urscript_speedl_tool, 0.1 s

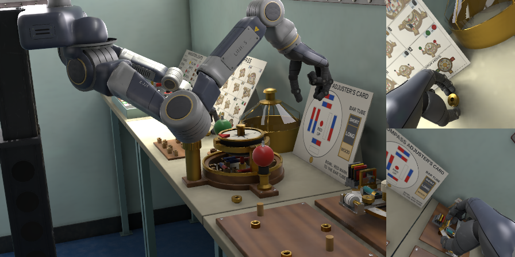R 261 303 1352, 0 100 -1, 96 0 28, 34, tips 15 22 124, 24 71 125, 6 72 125, -10 40 66, -21 39 59. L 16 571 2041, 0 100 0, -96 0 -29, 33, tips 15 -23 125, 23 -71 125, 7 -71 125, -10 -40 66, -22 -39 60. Base. Camera 588, -2 26 96, 100 6 0

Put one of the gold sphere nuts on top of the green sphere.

speedl(in_tool([0.000, 0.000, 0.000, 0.00, 0.00, 0.00]), a=5) # right
rq_move(164) # right
set_thumb([0.000, 0.000, 0.000]) # right
set_index([0.000, 0.000, 0.000]) # right
set_middle([0.000, 0.000, 0.000]) # right
set_ring([0.000, 0.000, 0.000]) # right
set_little([0.000, 0.000, 0.000]) # right
speedl(in_tool([0.000, 0.000, 0.000, 0.00, 0.00, 0.00]), a=5) # left
rq_move(195) # left
set_thumb([0.000, 0.000, 0.000]) # left
set_index([0.000, 0.000, 0.000]) # left
set_middle([0.000, 0.000, 0.000]) # left
set_ring([0.000, 0.000, 0.000]) # left
set_little([0.000, 0.000, 0.000]) # left
set_base([0.000, 0.000, 0.00])
